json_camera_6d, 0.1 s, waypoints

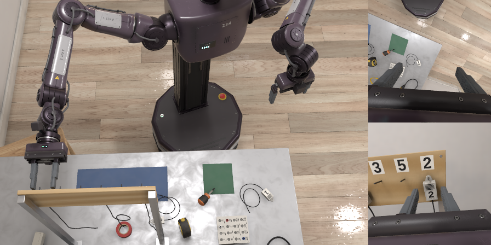R -397 176 1206, 4 89 -45, -100 4 -2, 45. L 348 -94 1435, 0 45 89, 94 -30 15, 110. Base. Camera 1713, 0 -45 -89
{"right": {"position": [-0.397, 0.176, 1.206], "rotation": [-0.001, -0.446, -0.895, -0.999, 0.038, -0.018], "gripper": 0.045}, "left": {"position": [0.348, -0.094, 1.435], "rotation": [-0.336, -0.842, 0.421, 0.942, -0.301, 0.150], "gripper": 0.110}, "base": [0.000, 0.000, 0.000]}

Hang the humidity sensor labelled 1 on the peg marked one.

{"right": {"position": [-0.397, 0.146, 1.213], "rotation": [-0.005, -0.440, -0.898, -0.999, 0.041, -0.014], "gripper": 0.045}, "left": {"position": [0.349, -0.095, 1.435], "rotation": [-0.336, -0.842, 0.422, 0.942, -0.300, 0.152], "gripper": 0.110}, "base": [0.000, 0.000, 0.000]}
